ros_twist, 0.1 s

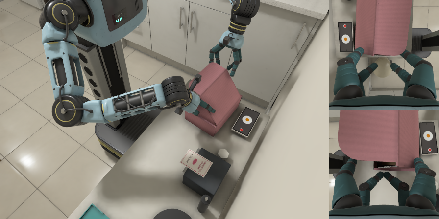R 477 -88 112, 4 54 -84, 100 -6 1, 112, tips 19 -66 131, 19 70 129, -19 5 131, -19 -8 133. L 488 108 164, -1 -40 -92, -100 2 1, 75, tips 18 38 131, 19 -52 134, -19 -23 129, -19 23 129. Base. Camera 686 -555 755, -36 49 -80, 82 57 -2

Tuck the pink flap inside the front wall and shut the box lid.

right_twist: {linear: {x: 0.000, y: 0.000, z: 0.000}, angular: {x: 0.00, y: 0.00, z: 0.00}}
right_gripper: {position: 0.104}
right_thumb: {thumb_x: 0.000, thumb_y: 0.000, thumb_z: 0.000}
right_index: {index_x: 0.000, index_y: 0.000, index_z: 0.000}
right_middle: {middle_x: 0.000, middle_y: 0.000, middle_z: 0.000}
right_ring: {ring_x: 0.000, ring_y: 0.000, ring_z: 0.000}
left_twist: {linear: {x: -0.009, y: -0.057, z: 0.048}, angular: {x: 0.48, y: 0.01, z: -0.01}}
left_gripper: {position: 0.056}
left_thumb: {thumb_x: -0.001, thumb_y: -0.036, thumb_z: 0.001}
left_index: {index_x: 0.000, index_y: 0.041, index_z: -0.007}
left_middle: {middle_x: 0.000, middle_y: 0.032, middle_z: -0.001}
left_ring: {ring_x: 0.000, ring_y: -0.033, ring_z: -0.004}
cmd_vel: {linear: {x: 0.000, y: 0.000}, angular: {z: 0.00}}
